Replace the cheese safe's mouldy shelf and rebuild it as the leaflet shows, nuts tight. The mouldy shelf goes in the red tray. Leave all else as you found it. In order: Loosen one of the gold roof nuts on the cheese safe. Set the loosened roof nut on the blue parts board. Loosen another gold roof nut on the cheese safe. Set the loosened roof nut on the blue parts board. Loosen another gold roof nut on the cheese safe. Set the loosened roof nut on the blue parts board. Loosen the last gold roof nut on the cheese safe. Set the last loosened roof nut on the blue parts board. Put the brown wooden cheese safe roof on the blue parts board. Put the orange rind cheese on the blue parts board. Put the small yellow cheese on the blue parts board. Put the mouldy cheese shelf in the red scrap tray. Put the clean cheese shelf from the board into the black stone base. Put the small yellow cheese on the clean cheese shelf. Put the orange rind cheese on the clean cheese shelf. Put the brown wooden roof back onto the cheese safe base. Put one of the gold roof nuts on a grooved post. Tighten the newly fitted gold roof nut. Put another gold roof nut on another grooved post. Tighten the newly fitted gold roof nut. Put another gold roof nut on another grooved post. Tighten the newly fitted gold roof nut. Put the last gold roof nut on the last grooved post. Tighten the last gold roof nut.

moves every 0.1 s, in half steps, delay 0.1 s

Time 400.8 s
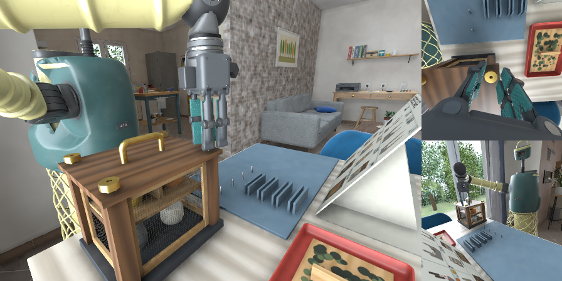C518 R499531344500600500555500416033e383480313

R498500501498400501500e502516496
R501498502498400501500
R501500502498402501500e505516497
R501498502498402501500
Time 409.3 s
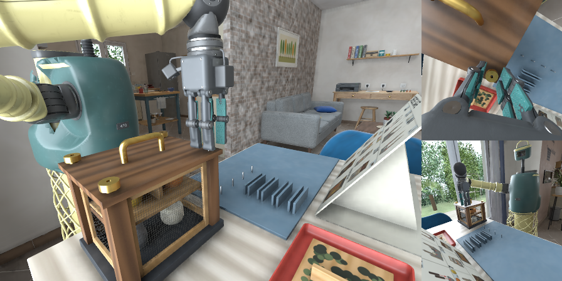C518 R498532344500600500545500589033e384489311

hold
hold
R498498501500504500479
R498500501500508500500
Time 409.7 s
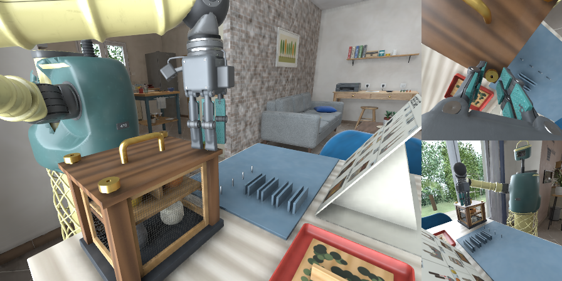C518 R498532344500600500544500590033e384489311

R501500502500524500500e503500501
R500500500500546500500
R500500500502572499500e498494501
R501500502502592499500e498494501
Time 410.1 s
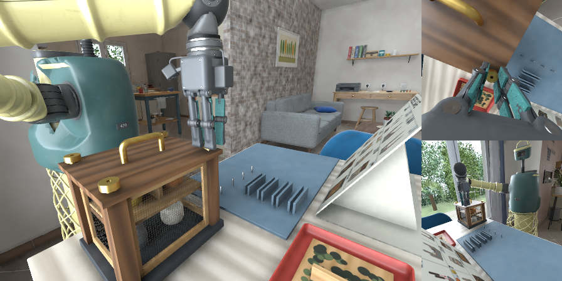C518 R498532344500600500565500576021e384488311

R501500502500598500500
R501500502499598498500e497488502
R501500502501600497500
R500500500502600499500e497488502
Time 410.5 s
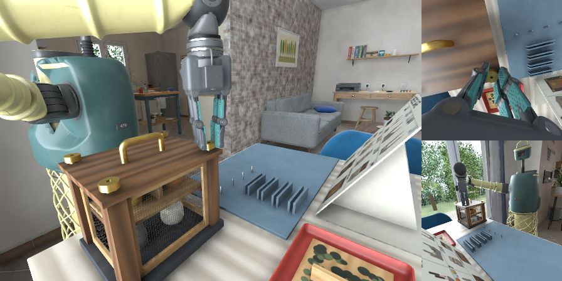C518 R498532344500600500599500511021e384485312

R500500500502600499500
R501500502500600500500e497490502
R501500502500600500500
R501500502499598498500e498484504
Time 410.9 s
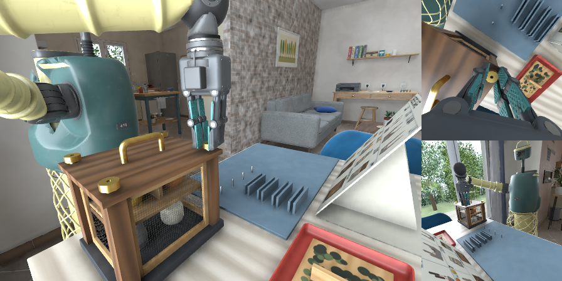C518 R498532344500600500579500439021e383482313

R501500502499598498500
R501500502502600499500e498486504
R501500502502600499500
R501500502501600497500e498486504
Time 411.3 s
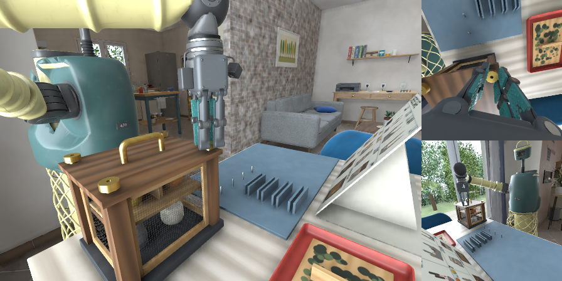C518 R498532344500600500516500401021e383478314

R501500502501604497500
R500500500502606499500e496484505
R500500500502604499500
R501500502502604499500e499484505
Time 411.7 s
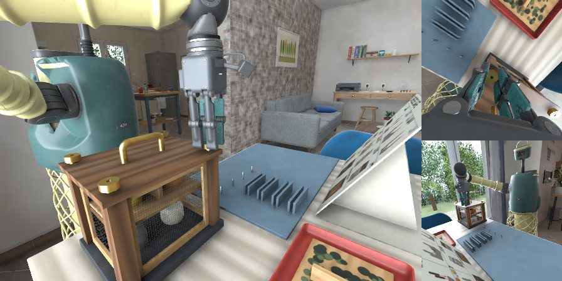C518 R498532344500600500441500419021e382474315

R501500502501604497500
R501500502501604497500e497482506
R501500502501604497500
R501500502502604499500e498482508
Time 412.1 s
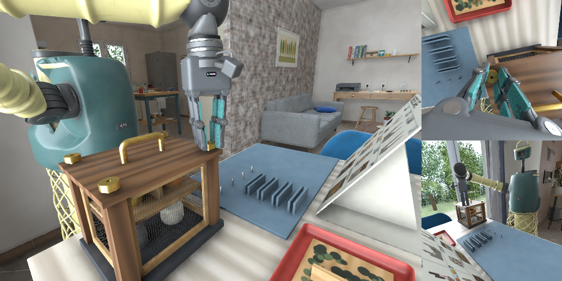C518 R498532344500600500401500485021e382470317

R501500502501604497500e500484507
R501500502499604498500
R501500502499604498500e499476510
R501500502499592498500
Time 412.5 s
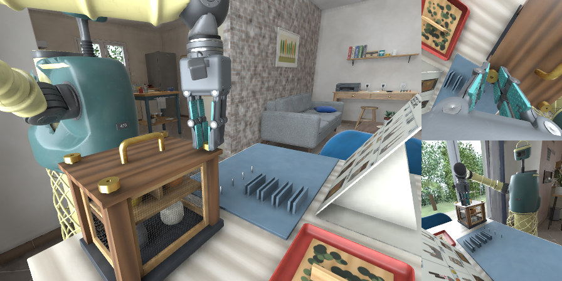C518 R498532344500600500420500560021e382465319

R500500500499552498500
hold
R501500502500502500500
hold
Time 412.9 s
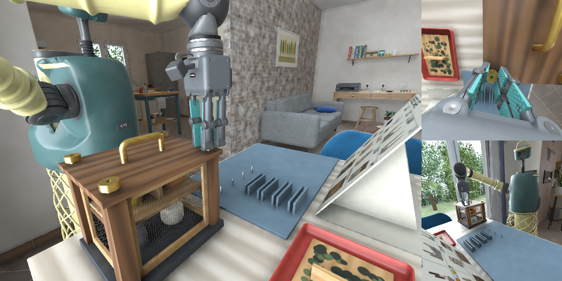C518 R498532344500600500444500583021e382463320

hold
R501500502500496500512
R501500502500492500500
R501500502500476500500e499512494
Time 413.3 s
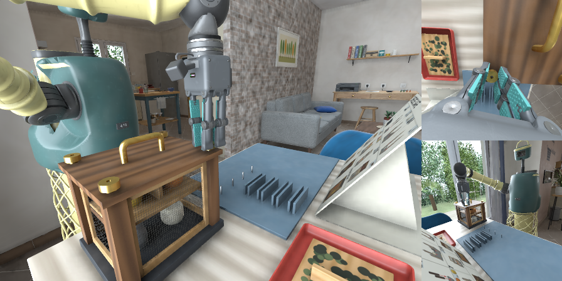C518 R498532344500600500442500581033e382463320

R500500500500454500500
R499500498500426500500e499520491
R500500500500406500500e500526488
R501500502498398501500
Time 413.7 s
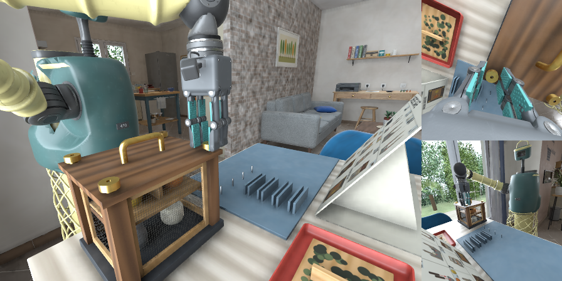C518 R498532344500600500409500541033e381467318

R500498500498396501500e501522490
R501498502498396501500
R500500500500396500500e501526490
R501500502499396503500
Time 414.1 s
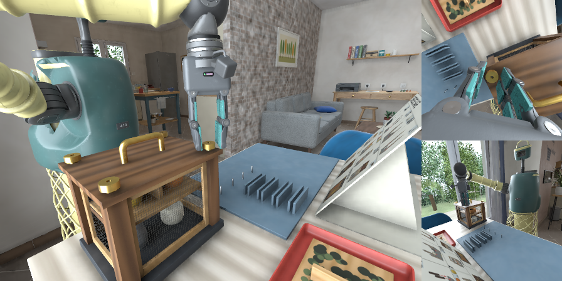C518 R499532344500600500404500473033e382470317

R500500500499396503500e505522493
R501500502500396500500
R498502501500396500500e500520493
R498500501498396501500e503522494
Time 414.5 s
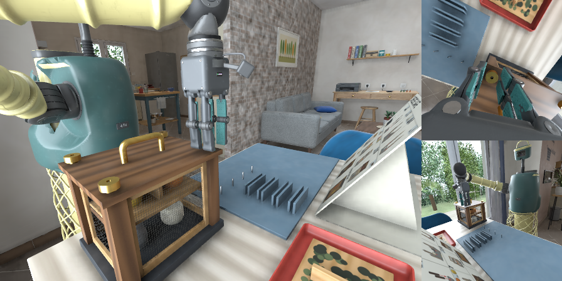C518 R498532344500600500461500408033e382476314

R501500502498396501500
R501498502498398501500e504518495
R501498502498400501500
R500500500500400500500e504518495
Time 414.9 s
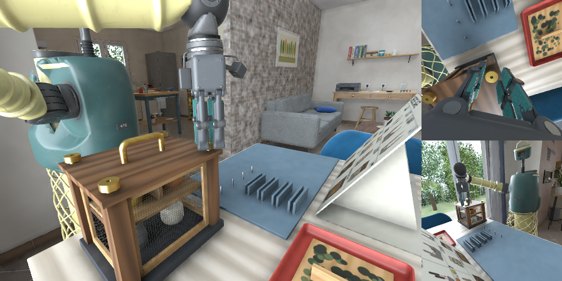C518 R498532344500600500537500407033e383480313

R501500502500400500500
R499500503498400501500e504518495
R499498503498400501500
R500500500498400501500e502516496
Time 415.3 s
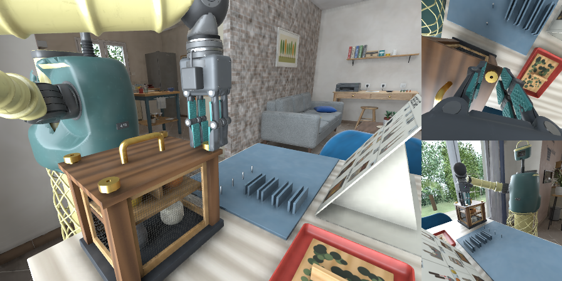C518 R498532345500600500587500450033e383483312

R500500500498402501500
R500500500498400501500e505516497
R501498502498402501500
R501500502501402502500e505518497
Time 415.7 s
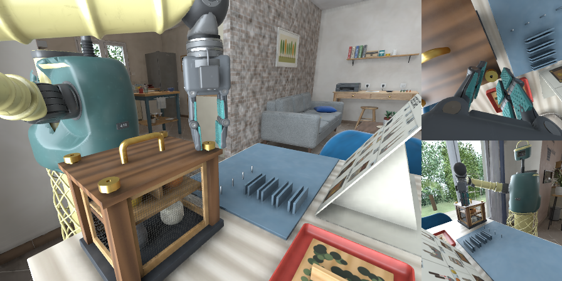C518 R498532344500600500597500524033e384486312

R501500502501400502500
R500500500498400501500e501514497
R498498501498414501500
R499500503500452500500
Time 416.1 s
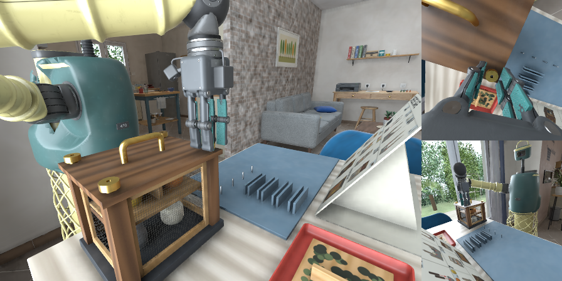C518 R498532344500600500555500583033e385489311

R501500502
R500500500500498500500
hold
hold
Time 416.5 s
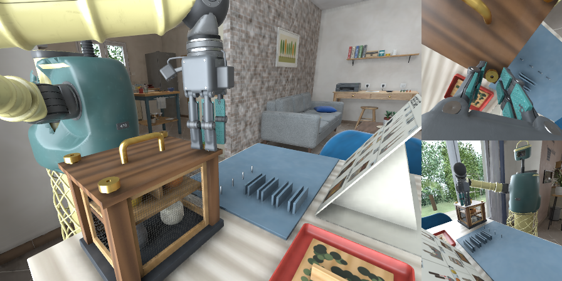C518 R498532344500600500543500590033e384490311

R501500502500502500479
R501500502500508500500
R501498502500526500500e500500500
R501498502500546500500
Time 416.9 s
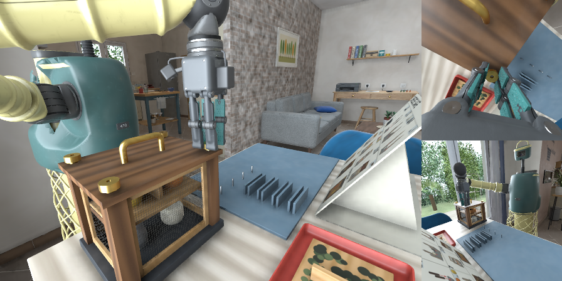C518 R498532344500600500552500586023e385490311

R499498503500572500500e498494501
R499498503500590500500
R501498502502598499500e497488502
R501498502501600497500
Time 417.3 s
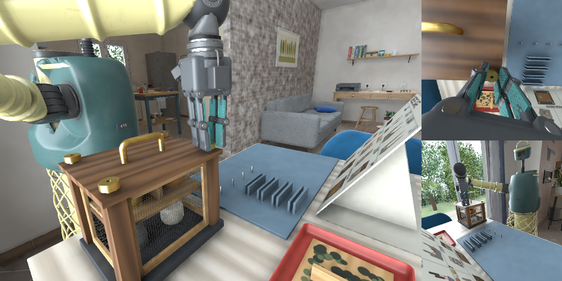C518 R498532344499600500592501539023e384487312

R501498502501600497500e497488502
R501498502501600497500
R501498502501598497500e497488502
R501500502501600497500
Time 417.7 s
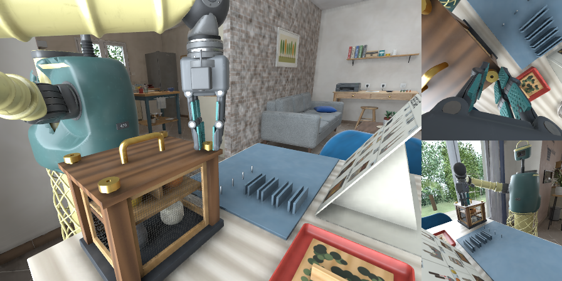C518 R498532344499600500593501464023e384484312

R501500502501600497500e497488502
R502498503499600498500
R504498502499598498500e498486504
R503500501499600498500
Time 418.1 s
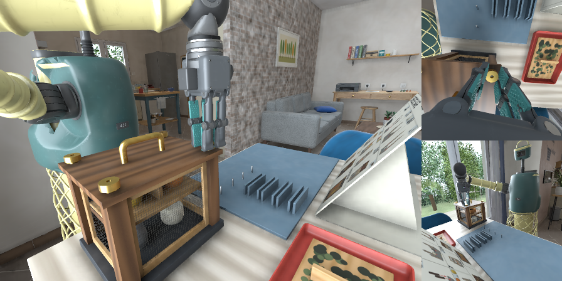C518 R498532344499600500543501410023e383481313

R503500501499598498500e498488504
R503500501499602498500
R503500501501604497500e496482505
R503500501499604498500e496484505
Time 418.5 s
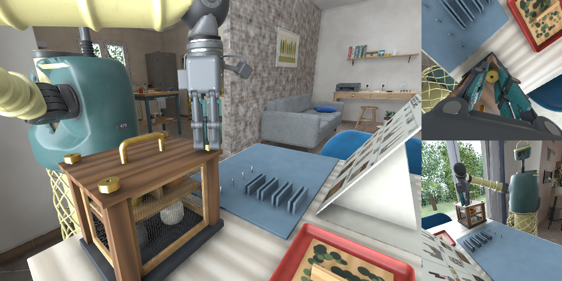C518 R498532345499600500468500405023e383477314

R503500501499604498500
R503500501499606498500e497480506
R502500499499604498500
R502500499501604497500e497482506
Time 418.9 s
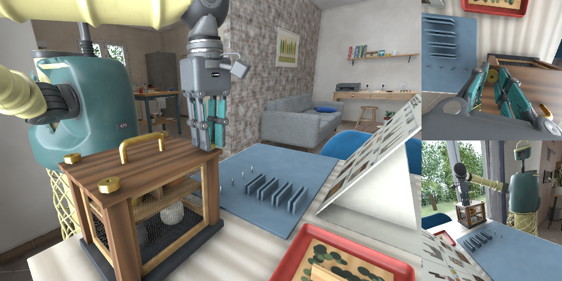C518 R498532345499600500410499456023e382472316

R502500499501606497500
R502500499501604497500e497480506
R502500499499604498500e497482506
R502500499499604498500
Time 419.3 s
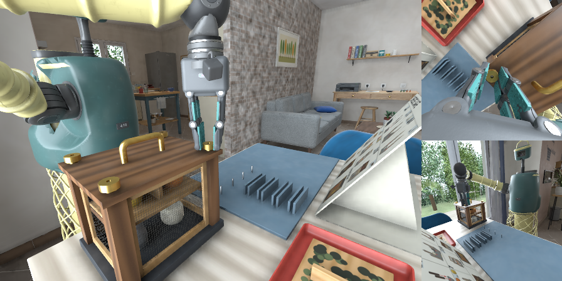C518 R498532345499600500406499534023e382468318

R500500500499604498500e496476509
R500500500499592498500
R500500500499552498500
R500500500499516498500
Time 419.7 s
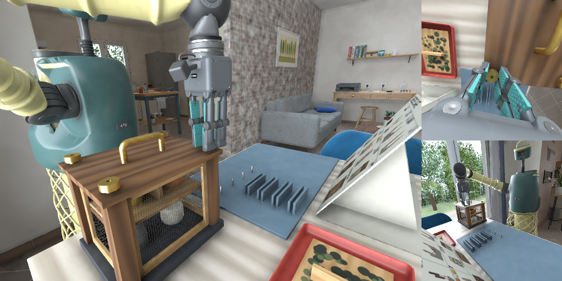C518 R499532345499600501443499582023e382463320

hold
hold
R500500500499498498510
R500500500499492498500
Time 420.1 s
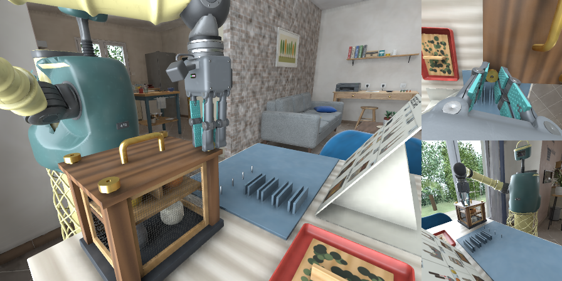C518 R499532344500600501444499583029e382463320

R498498501497474499500e500512496
R500498500498454501500
R500500500500428500500e502520492
R501500502500406500500
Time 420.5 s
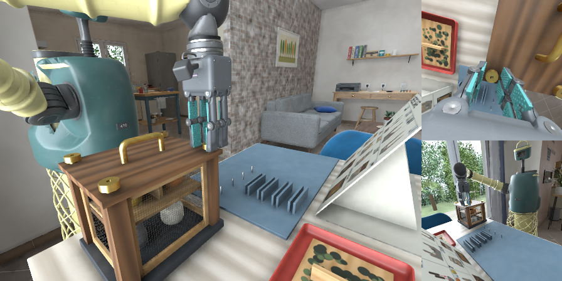C518 R498532344500600500418500558033e381466318

R501500502498398501500e503524489
R501498502498396501500
R500500500499396503500e501524490
R500500500498396501500
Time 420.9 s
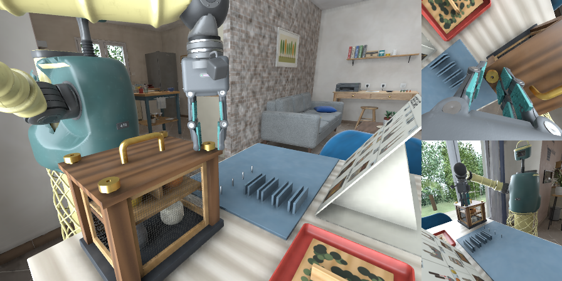C518 R498532344500600500401500483033e382471316

R500502500498396501500e502524492
R499498503501396502500
R501500502501396502500e503520494
R500498500498396501500e502522492
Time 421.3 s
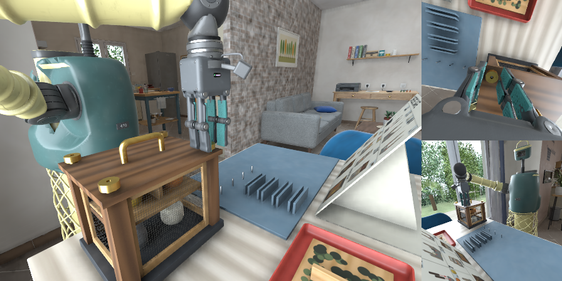C518 R499532344500600500443500418033e382476315

R500500500498396501500
R501500502498396501500e501518495
R499500503498396501500
R498500501498398501500e501520495
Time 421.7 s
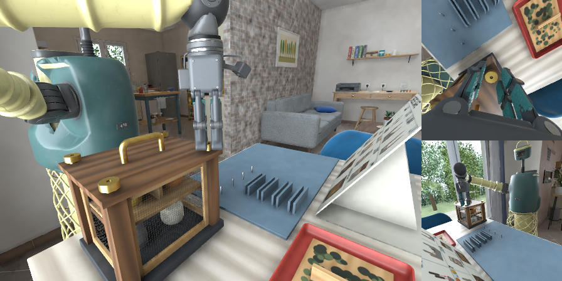C518 R498532344500600500519500402033e383480313

R501498502500400500500
R501500502501402502500e504518495
R501500502498402501500
R500500500498400501500e502516496
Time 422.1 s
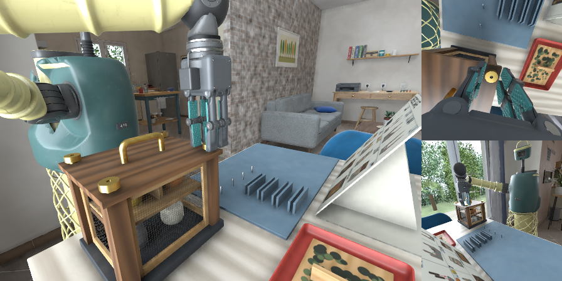C518 R498532344500600500581500442033e383483312

R501498502498400501500
R501500502498400501500e502516496
R501500502498402501500
R498500501501400502500e502516496
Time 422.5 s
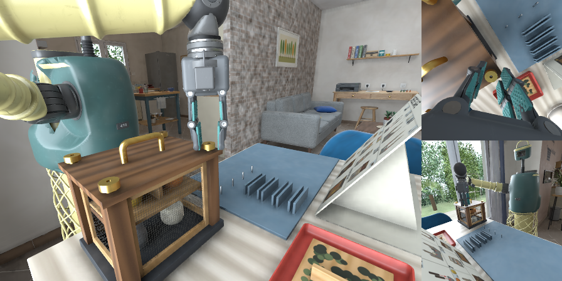C518 R499532344500600500599500514033e384486312

R498500501501400502500
R500500500498400501500e502518496
R501498502497400499500
R501500502500412500500
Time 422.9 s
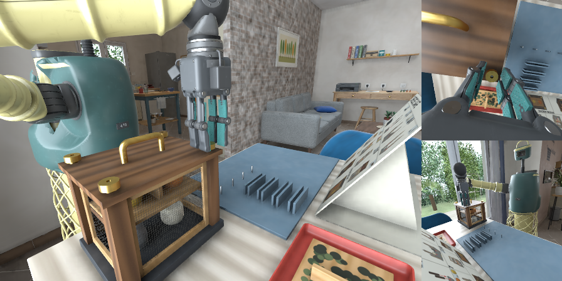C518 R498532344500600500569500572033e384489311

R500500500500452500500e502508499
R500500500500486500500
hold
hold
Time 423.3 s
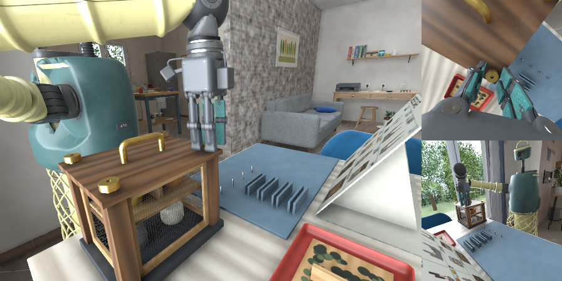C518 R498532344500600500544500590033e385491311

R499498503500502500479
R501498502500508500500
R500500500500532500500
R501500502500558500500e498492501
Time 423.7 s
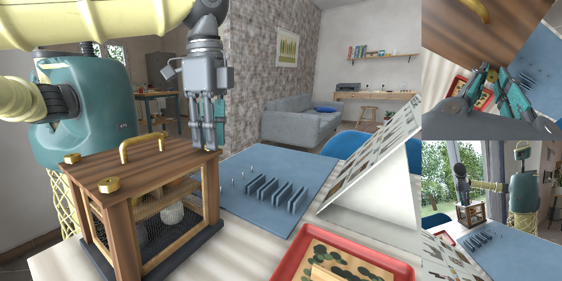C518 R498532344500600500553500585021e384490311

R501500502500580500500
R501500502500594500500e499490503
R501500502500600500500
R501500502502600499500e497490502
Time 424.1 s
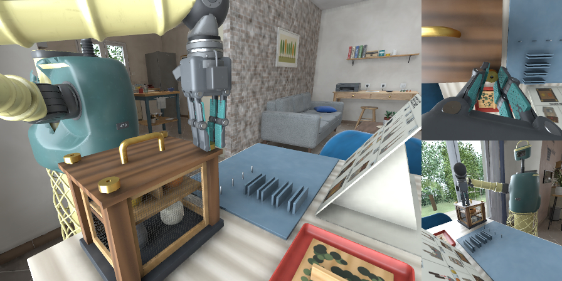C518 R498532344500600500594500533021e384487312

R501500502501600497500
R501500502501600497500e497488502
R501500502500600500500
R501500502500598500500e499488503
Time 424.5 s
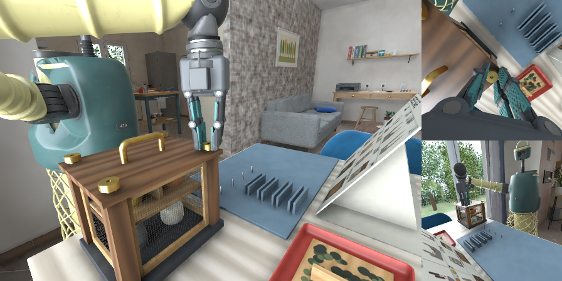C518 R498532344500600500591500459021e383484312

R501500502501600497500
R501500502501600497500e497488502
R501500502500598500500
R503500501500598500500e500488504
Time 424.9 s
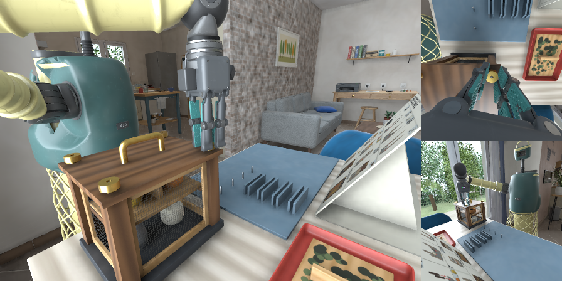C518 R498532344500600500538500408021e383481313

R503500501502600499500
R501500502501602497500e496484505
R501500502501604497500
R501500502502604499500e499482505
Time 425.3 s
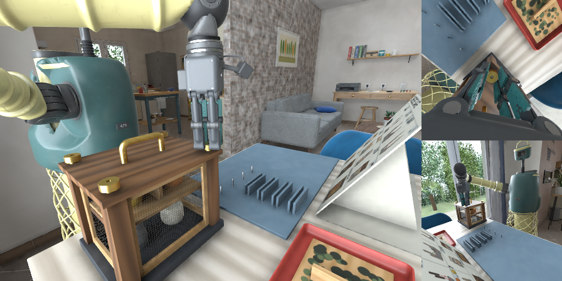C518 R498532344500600500472500404021e383478314

R503500501502604499500e499484505
R501500502502604499500e499484505
R501500502501604497500
R500500500501582497500e496484505
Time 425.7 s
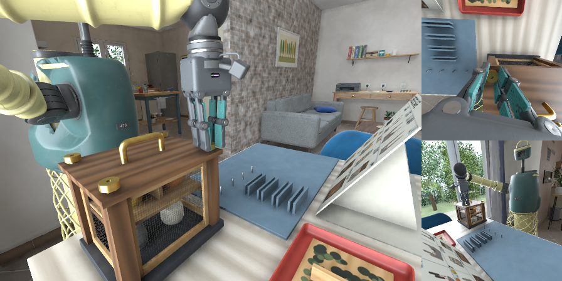C518 R498532344500600500412500453021e382474315

R500500500500540500500
hold
hold
R501500502499544498500e499494503
